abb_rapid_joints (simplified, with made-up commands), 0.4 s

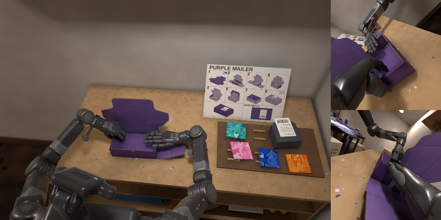R joints 49 23 -30 54 102 -86 -80, 532 -131 5, -9 47 -88, 5 88 47, 28, tips 48 106 74, 27 144 97, 4 153 102, -18 145 97, -40 122 85. L joints 58 27 -46 75 82 -78 -61, 551 104 45, 14 -4 -99, 1 100 -4, 30, tips 16 -26 123, 24 -71 125, 6 -70 125, -10 -41 63, -21 -40 57. Torso joints 275. Base. Camera -199 -300 1241, 62 11 -77, 12 -99 -5
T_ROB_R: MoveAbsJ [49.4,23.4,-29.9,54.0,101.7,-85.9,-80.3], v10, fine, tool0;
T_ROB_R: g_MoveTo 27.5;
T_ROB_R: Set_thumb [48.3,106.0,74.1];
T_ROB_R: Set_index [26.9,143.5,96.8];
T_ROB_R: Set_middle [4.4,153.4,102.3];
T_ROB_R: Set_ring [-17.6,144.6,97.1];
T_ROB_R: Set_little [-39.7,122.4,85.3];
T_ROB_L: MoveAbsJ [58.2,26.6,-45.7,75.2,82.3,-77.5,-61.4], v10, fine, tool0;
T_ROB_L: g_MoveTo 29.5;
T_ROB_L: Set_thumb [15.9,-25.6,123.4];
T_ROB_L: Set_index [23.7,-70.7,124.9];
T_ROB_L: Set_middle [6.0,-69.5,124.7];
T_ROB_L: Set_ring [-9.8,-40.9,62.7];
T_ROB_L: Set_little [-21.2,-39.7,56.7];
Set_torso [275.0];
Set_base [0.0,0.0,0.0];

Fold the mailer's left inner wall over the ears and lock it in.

T_ROB_R: MoveAbsJ [49.3,23.2,-30.5,52.9,100.9,-86.0,-80.1], v20, fine, tool0;
T_ROB_R: g_MoveTo 30.0;
T_ROB_R: Set_thumb [50.4,103.8,76.9];
T_ROB_R: Set_index [27.0,143.5,96.8];
T_ROB_R: Set_middle [4.5,153.4,102.4];
T_ROB_R: Set_ring [-17.6,144.7,97.1];
T_ROB_R: Set_little [-40.1,119.6,89.1];
T_ROB_L: MoveAbsJ [59.8,26.2,-47.7,75.1,79.7,-79.0,-59.6], v20, fine, tool0;
T_ROB_L: g_MoveTo 11.1;
T_ROB_L: Set_thumb [15.6,-37.4,120.9];
T_ROB_L: Set_index [23.2,-62.0,123.5];
T_ROB_L: Set_middle [6.0,-62.8,123.3];
T_ROB_L: Set_ring [-9.8,-40.9,62.3];
T_ROB_L: Set_little [-21.0,-39.7,56.7];
